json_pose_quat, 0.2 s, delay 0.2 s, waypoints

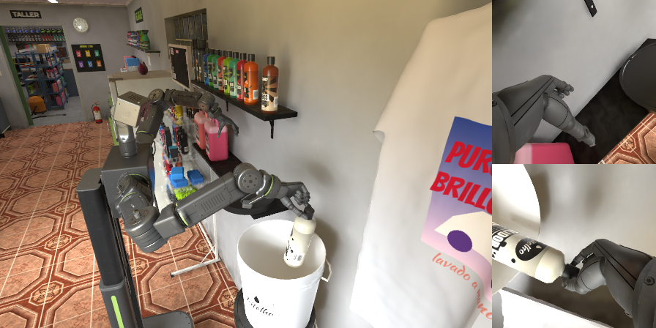R 575 -561 261, 54 -62 -58, 76 65 0, 14, tips 14 20 104, 14 57 105, 5 38 53, -9 36 47, -19 35 42. L 505 209 240, 0 0 -100, -100 0 0, 81, tips 13 10 103, 18 -89 104, 3 -89 105, -11 -90 102, -24 -88 86. Camera 239 -1158 714, 23 88 -42, 97 -26 0
{"right": {"position": [0.575, -0.561, 0.261], "rotation": [0.419, 0.370, 0.807, -0.191], "gripper": 0.014, "thumb": [0.014, 0.020, 0.104], "index": [0.014, 0.057, 0.105], "middle": [0.005, 0.038, 0.053], "ring": [-0.009, 0.036, 0.047], "little": [-0.019, 0.035, 0.042]}, "left": {"position": [0.505, 0.209, 0.240], "rotation": [0.000, 0.707, -0.707, -0.001], "gripper": 0.081, "thumb": [0.013, 0.010, 0.103], "index": [0.018, -0.089, 0.104], "middle": [0.003, -0.089, 0.105], "ring": [-0.011, -0.090, 0.102], "little": [-0.024, -0.088, 0.086]}}

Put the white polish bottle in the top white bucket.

{"right": {"position": [0.579, -0.561, 0.197], "rotation": [0.356, 0.391, 0.832, -0.165], "gripper": 0.000, "thumb": [0.014, 0.041, 0.098], "index": [0.016, 0.037, 0.098], "ring": [-0.008, 0.034, 0.048], "little": [-0.018, 0.034, 0.043]}, "left": {"rotation": [0.000, 0.707, -0.707, 0.000]}}
